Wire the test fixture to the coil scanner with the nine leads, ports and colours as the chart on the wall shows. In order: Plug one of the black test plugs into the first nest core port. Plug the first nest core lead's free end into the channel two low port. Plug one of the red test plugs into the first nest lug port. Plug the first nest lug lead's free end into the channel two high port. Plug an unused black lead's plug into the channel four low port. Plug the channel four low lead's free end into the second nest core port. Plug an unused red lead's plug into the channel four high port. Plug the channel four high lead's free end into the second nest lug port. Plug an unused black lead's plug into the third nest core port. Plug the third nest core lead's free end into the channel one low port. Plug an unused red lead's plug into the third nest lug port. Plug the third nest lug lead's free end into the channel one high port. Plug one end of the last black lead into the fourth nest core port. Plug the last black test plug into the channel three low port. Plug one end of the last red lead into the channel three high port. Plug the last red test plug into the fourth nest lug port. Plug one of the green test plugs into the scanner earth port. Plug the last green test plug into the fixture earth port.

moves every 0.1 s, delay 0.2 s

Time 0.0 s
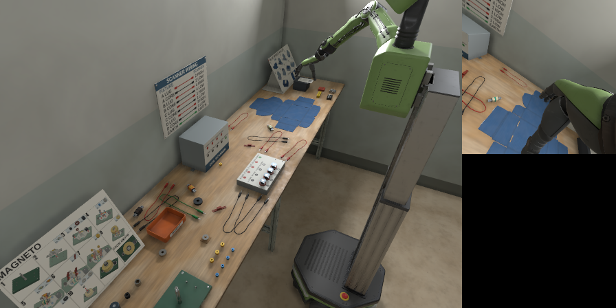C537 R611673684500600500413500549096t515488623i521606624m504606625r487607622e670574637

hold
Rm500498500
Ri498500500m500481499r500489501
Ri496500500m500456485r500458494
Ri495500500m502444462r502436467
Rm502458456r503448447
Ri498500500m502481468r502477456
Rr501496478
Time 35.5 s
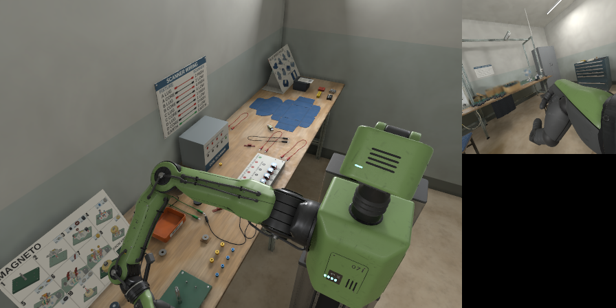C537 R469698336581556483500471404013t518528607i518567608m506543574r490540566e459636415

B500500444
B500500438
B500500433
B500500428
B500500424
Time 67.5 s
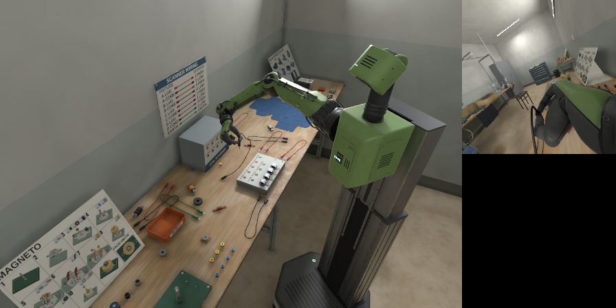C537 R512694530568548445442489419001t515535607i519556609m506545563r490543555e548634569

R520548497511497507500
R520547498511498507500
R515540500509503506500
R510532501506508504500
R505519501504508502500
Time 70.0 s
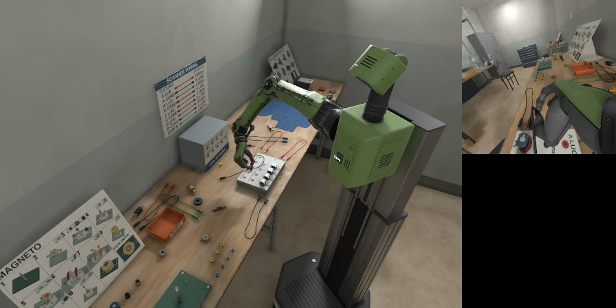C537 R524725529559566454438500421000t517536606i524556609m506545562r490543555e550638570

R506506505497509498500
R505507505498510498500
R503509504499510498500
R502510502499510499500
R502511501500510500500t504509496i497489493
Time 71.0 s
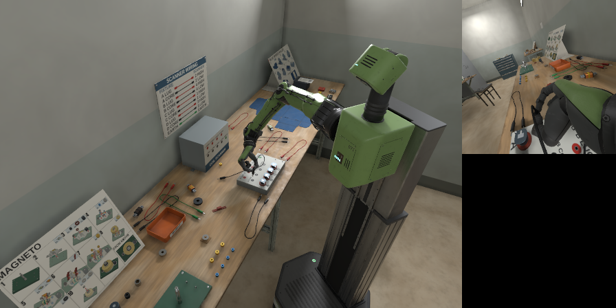C537 R526735531542562433415500447000t518535607i524555609m506545562r490543555e567649576

R500503500500503500500
hold
hold
R500501500t503511495
R500502500501501500500
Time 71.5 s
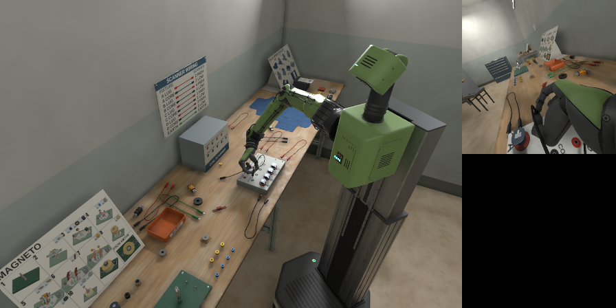C537 R526737531539561431413500451000t518535607i524555609m506545562r490543555e569651576

R500504500502501500500
R500505501503501500500
R500504500503501500500
R500503500501501500500
R501502500500502500500
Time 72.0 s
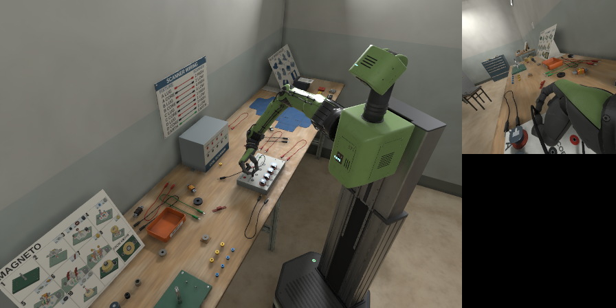C537 R525739532537564433412502453000t518535607i524555609m506545562r490543555e569651576

R501503500
R500503499501502500500
R500503500
R500502500500501501500
R500502500500501501500
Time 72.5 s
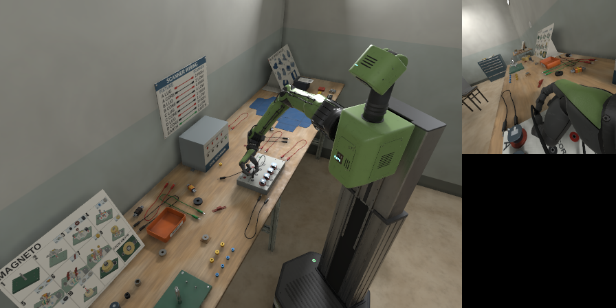C537 R526740532535564432410502456000t518535607i524555609m506545562r490543555e571652576

hold
hold
R500501500500501500500
R500502500
R500502500501501500500t503512493m500500501
Rt503514492i498487491
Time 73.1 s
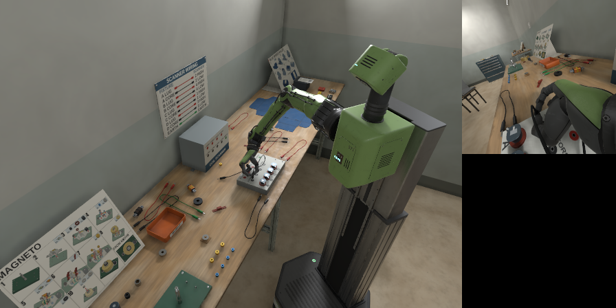C537 R526741532534565432410501457000t519535607i524555609m506545562r490543555e572653576

Rt503516491i498485490
Rt503518490i500483489
Rt502517490i502485491
Rt502515491i502487492m500500499
Rt502516490
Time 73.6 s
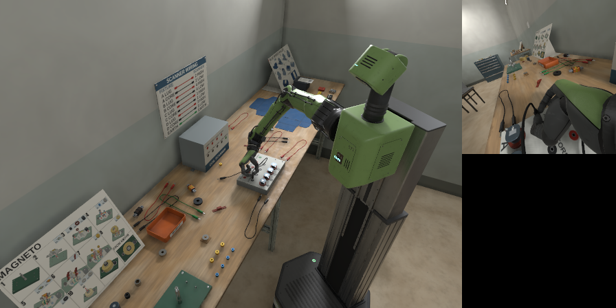C537 R525741532533565432409502458001t520535607i518556609m506545563r490543555e572653576

Rt501511494i501490494
Rt501510494
Ri499489493
hold
Ri502490494
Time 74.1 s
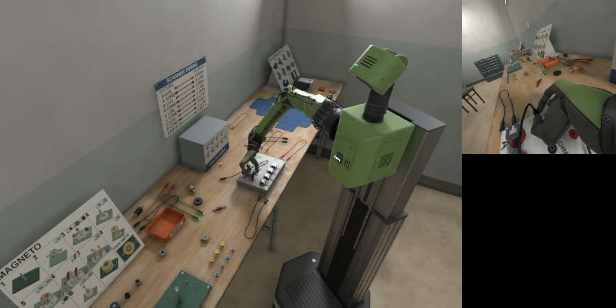C537 R525741532533565432409502458000t519535607i519556610m506545562r490543555e572653576

hold
hold
R500501500500501500500
R500503500500502500500
R500504500501503500500t500510494m500500501
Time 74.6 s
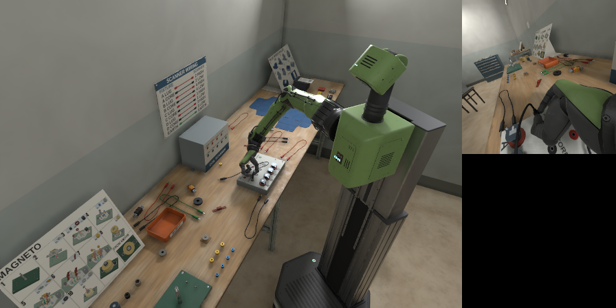C537 R525742532533565432409502458000t520535607i518556609m506545562r490543555e572653576

R500504500t500512493i503489493
R500504501501502500500t500514492i503487492
R501504500500502500500i501486491
R501503500t499511495i497488492m500500499
R502503500500501500500t501512493i502487491
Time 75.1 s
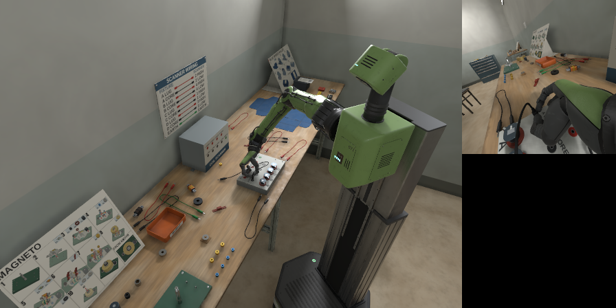C537 R525743532530566431408502462000t519536606i521557610m506545563r490543555e574655577

R502503498500501500500t501514492i502485490
R501503497500502500500t501516491i502483489
R500503497t502518489i504483489m500500501
Rt502520487i504481487
R500503498501501500500
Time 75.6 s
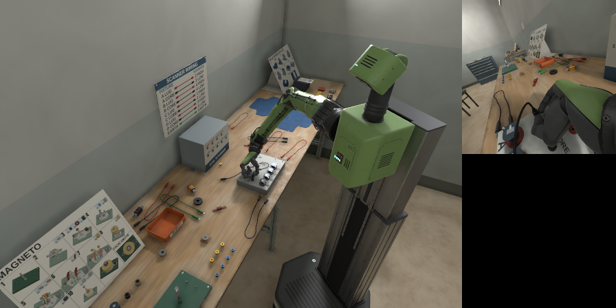C537 R525744532528566430407502464000t518535606i519556608m506545562r490543555e575656577

R499503499501502500500
R500504500t501520488
R502504500
hold
R503504498500501499500
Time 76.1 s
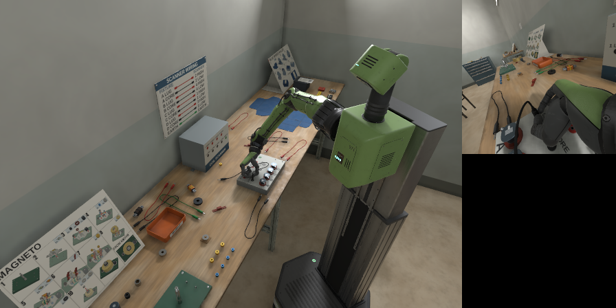C537 R525745532526566430406502466000t519535606i519556608m506545563r490543555e576656577

R503504498500502499500
R502504497500502500500
R501503497
hold
hold
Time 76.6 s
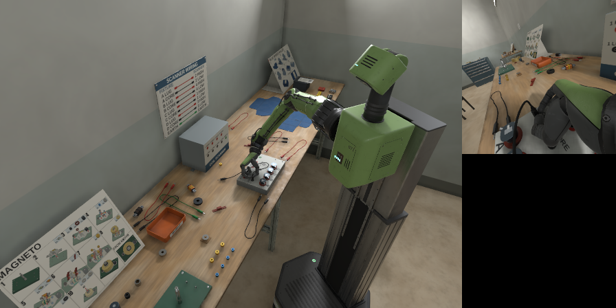C537 R525746532525566429405502468000t518535606i519556608m506545563r490543555e577657576

hold
R501501498t501513493i502488493
R500500499500500500500t500502499i500498499
R500500499t500499500i500501500
R501499498500499500500t500497500i499503500
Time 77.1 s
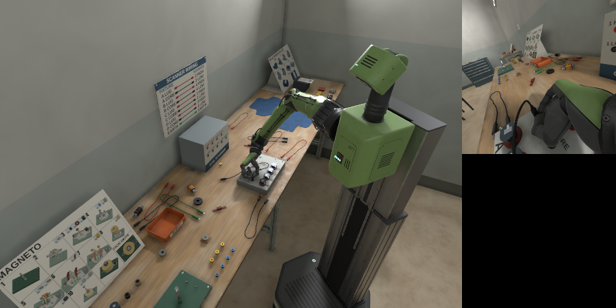C537 R525746532525566429405502468000t518535607i519556608m506545563r490543555e577657576

R502495496500496500500t500495501i499504500
R503491494500492500500t500494500i499508500m500499502r500499502
Rt499497500m500499505r500498506
R501498498500498500500m500498507r500498507
R501499500m500499507r500498507
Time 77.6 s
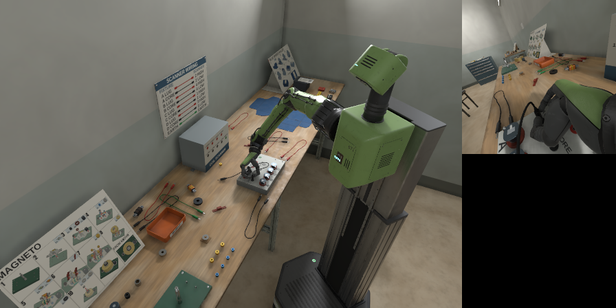C537 R526743531530566431408502461009t518530607i518562608m506545564r490543556e574654577

Rm500500506r500499505
Rt500504500i500496500m500500504r500499504
Rt500505500i500495500m500500503
Ri500495500
Ri500495500
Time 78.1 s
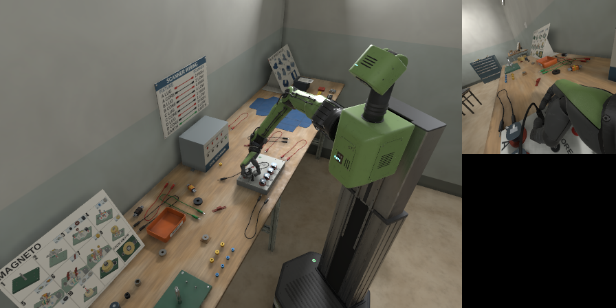C537 R526743531531566431408502461007t517531607i518563608m506543573r490540566e574654577

Ri501495500
Rt500499500i500499500
Rt501504496i501494496m500500498r500500499
Rt502512492i503488491m500500497r500500497
Rt503517489i504484488m500500497
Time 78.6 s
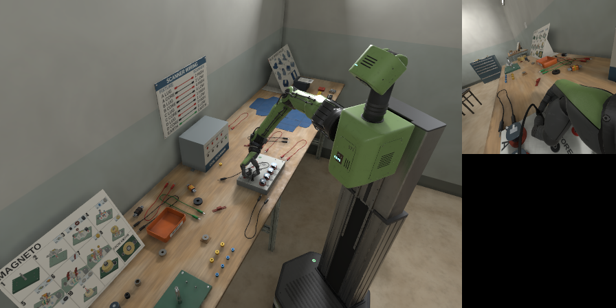C537 R526743531531566431408502461002t517533607i518558609m506543574r490540566e574654577

Rt502516491m500500497r500500497
Rt502518490i504482488m500500497r500500497
Rm500500497
Rm500500497r500500497
Rm500500497r500501497
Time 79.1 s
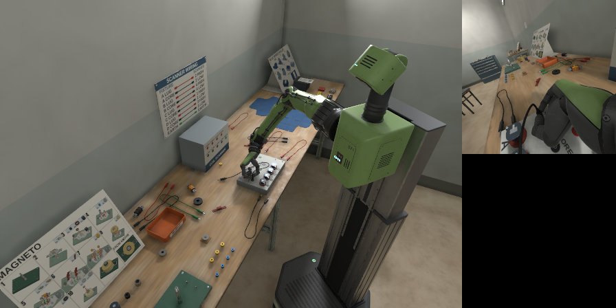C537 R526743531531566431408502461001t517535606i519557608m507543569r490540561e574654577

hold
Rm500500497r500501497
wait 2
R500501500m500501498r500501499
R500502500501501500500
R501503500501502500500
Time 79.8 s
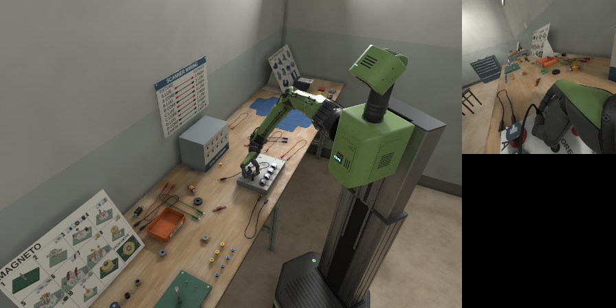C537 R526743531531566431408502461001t517535606i519557608m507544564r490541556e574654577

R502504500
R502504500500502500500
R501503499
R500503499500502500500
R499504499
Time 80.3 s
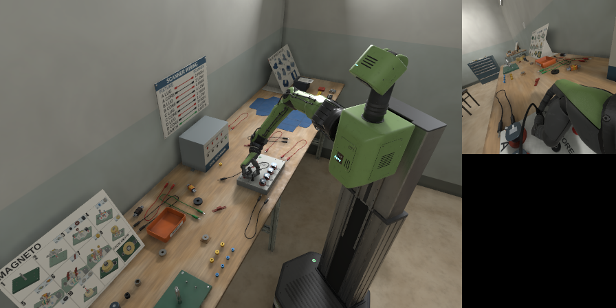C537 R526744530529566431407501463001t518535606i519557607m507544563r490542556e575655577

R499504500501501500500
R500503501502501500500
R501503502
R502503502
R502504502500501499500
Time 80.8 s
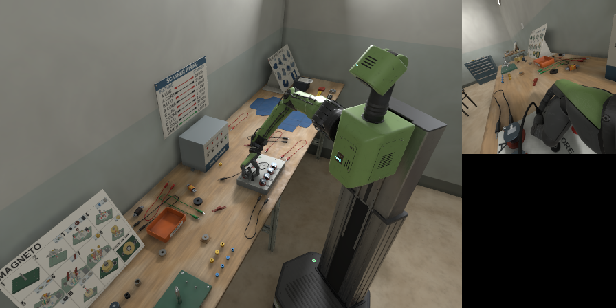C537 R526745531527567431407501464001t519535606i519557607m507544563r490542556e575656577

R502504501500502499500
R502504501500502500500
R501504500
R501504500501502500500
hold
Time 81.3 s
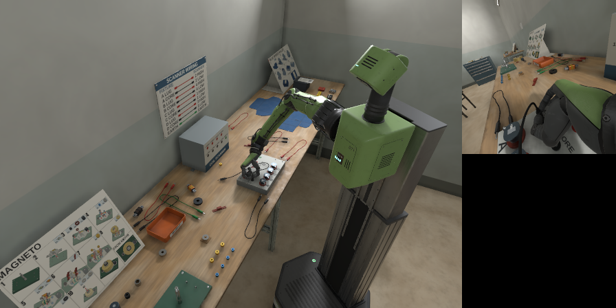C537 R526745530526566430406501466001t519534605i519557607m507544563r490542556e576657577

hold
hold
R501500501500499499500t500510496i501490496
R501498501500497499500t499500500i500499500
R501498500t500498500i500501500
Rt500497500i500503499
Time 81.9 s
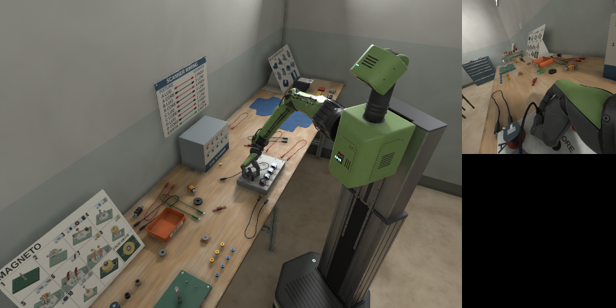C537 R526745531527567430406501465001t519535606i518557608m507544563r490542556e576656577

Rt501496500i500504499
Rt501496500i500504499
Rt500498500i500504500m500499503r500499502
Rt499499500m500500506r500499505
R498496505499499500500t498498500i499504501m500499508r500498507
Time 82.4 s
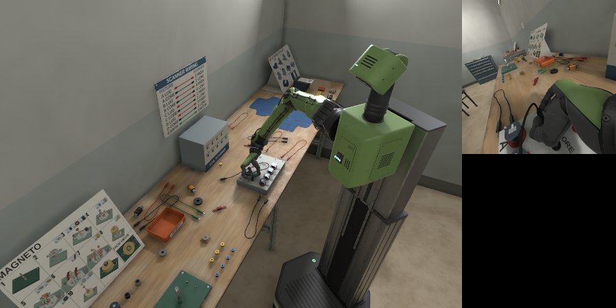C537 R526745530528566431407502464008t520530606i518562606m507544563r490542556e575656577

R495490513497498499500
R491484521496496498500t499498501m500500505r500499505
R489477528496495498500r500500503
R490473534496494499500m500500503
R495472537498493500500
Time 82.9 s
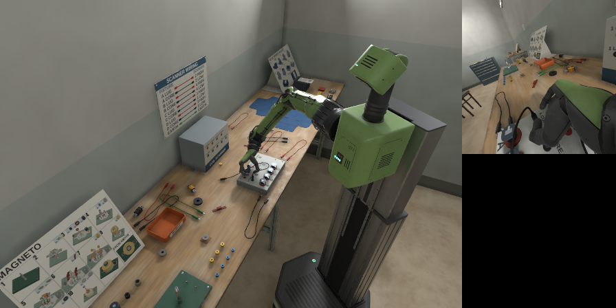C537 R523740537532563429408502460012t518527606i518566607m507543572r490540564e571653576

R498471537500491502500
R500471534501488505500
R498471524501486507500
R494473511500485508500
R491474499499485509500
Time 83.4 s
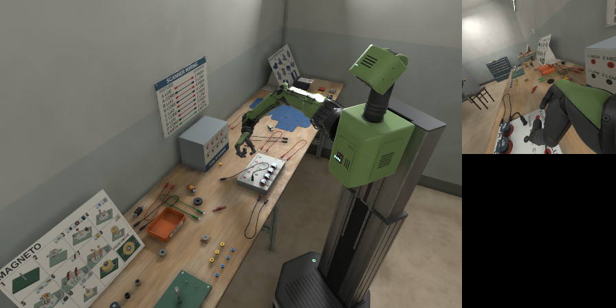C537 R521724557541564435416498445013t518527607i517566607m507543574r490540566e563647575

R489476490498486509500
R488479485497487508500
R489484483497489506500
R491487484497491505500
R494490487498493504500
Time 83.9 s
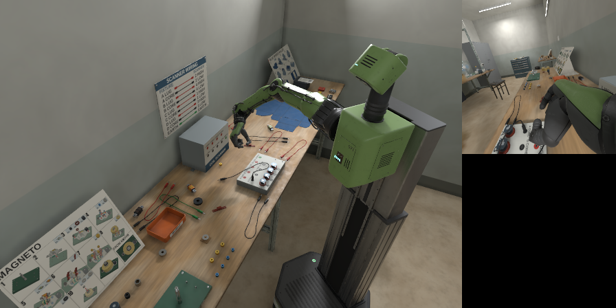C537 R515712555546569444435484426013t518527607i517566607m507543574r490540566e555641572

R496494491499495503500
hold
hold
hold
B500500503
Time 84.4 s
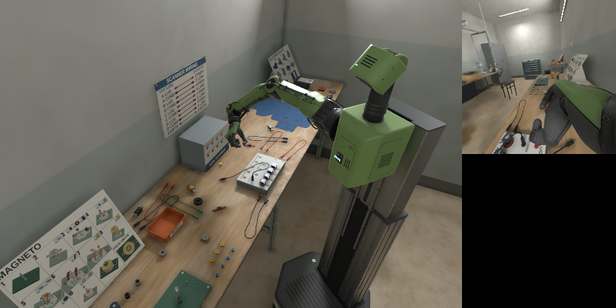C537 R513708550547571447443479420013t518527607i517566607m507543574r490540566e552639571

B500500513
B500500527
R499499498 B500500542
B500500554
B500500563
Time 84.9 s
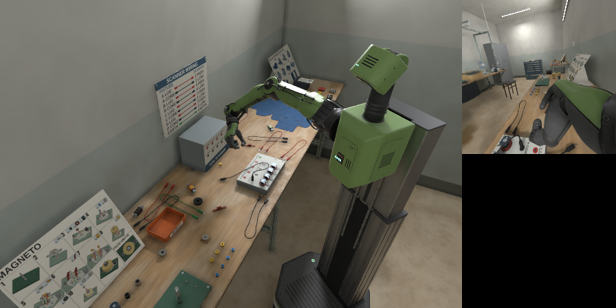C537 R508708544550571450447478418013t518527607i517566607m507543574r490540566e545639565

R500500498 B500500569
B500500572
B500500572
B500500570
B500500565
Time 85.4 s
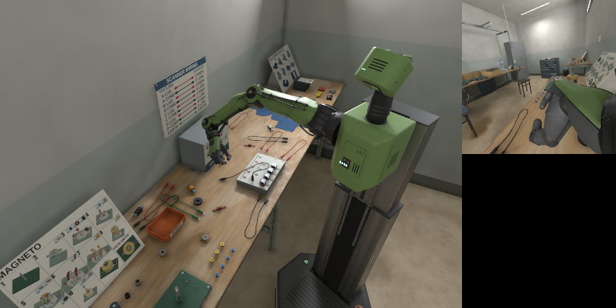C537 R492708511561570464470479407013t518527607i517566607m507543574r490540566e522639541

B500500557
B500500546
R500500501 B500500533
R500500502 B500500519
B497500506
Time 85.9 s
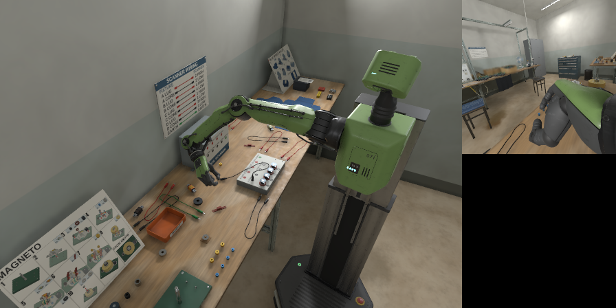C537 R486708481567571478491479403013t518527607i517566607m507543574r490540566e509639519

R500500502 B487500500
B472500499
B458500500
R504498504 B450500500
B447500500
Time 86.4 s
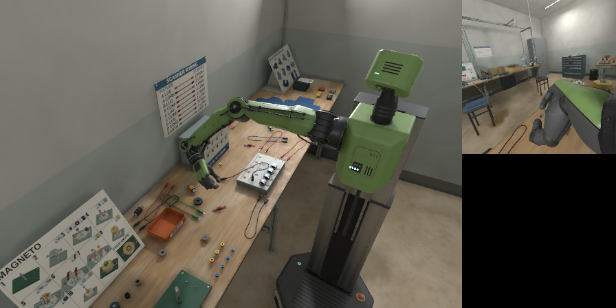C537 R489709485568571480493479402013t518527607i517566607m507543574r490540566e514639527

B450500501
B460500501
B474500501
B490500499
B499500490
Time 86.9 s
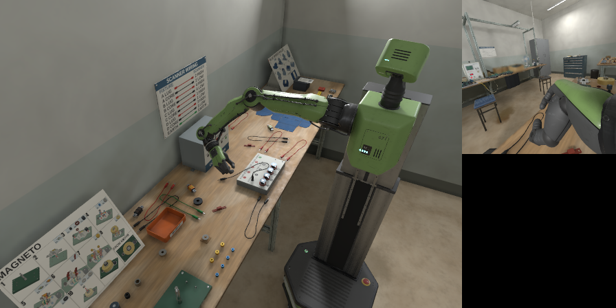C537 R504708507568571479493478403013t518527607i517566607m507543574r490540566e527639546

B501500478
R500500500 B500500474
B500500484
hold
hold
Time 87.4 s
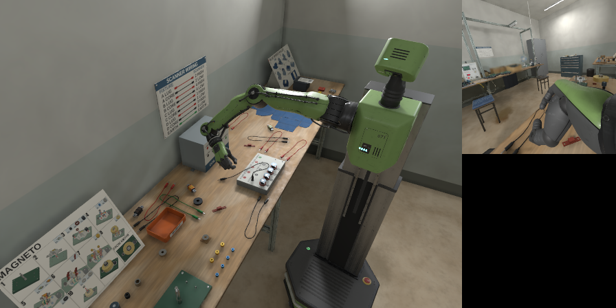C537 R506708515567571476487479403013t518527607i517566607m507543574r490540566e531639553

hold
hold
hold
R500500502498498504500
R498502502496497508500
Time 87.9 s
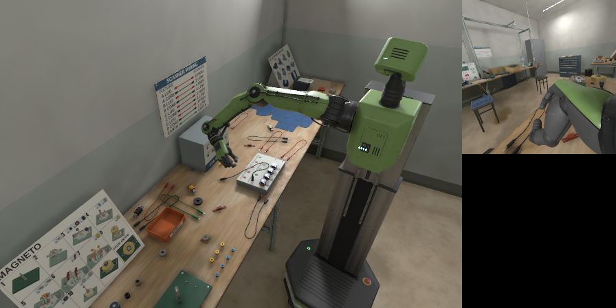C537 R506708515567571476487479403013t518527607i517566607m507543574r490540566e531639553

R496503503494496511500
R496503504493494513500
R495503505493493515500
R495503505493494515500
R495504504492494515500
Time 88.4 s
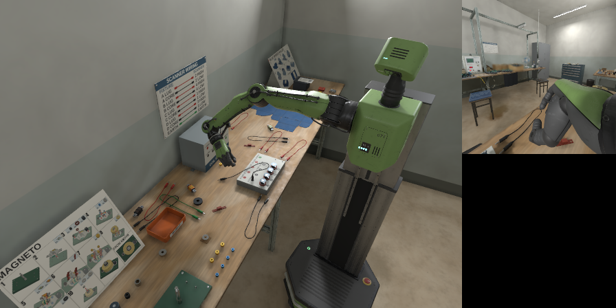C537 R503710517555579473500468405013t518527607i517566607m507543574r490540566e531639553

R494504504493494515500
R494504504493494515500
R494504505493494515500
R493505505493495516500
R493506505494495516500
